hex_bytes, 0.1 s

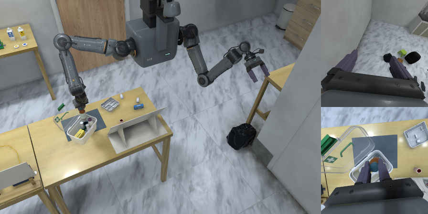R -518 1437 1275, -20 94 27, 82 0 58, 24. L 645 1062 1220, 47 50 -73, -84 0 -54, 94. Base. Camera 2465, 2 74 67, 100 -3 0

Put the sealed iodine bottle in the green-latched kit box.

802803821800800800CA2800800800800800800000800800800
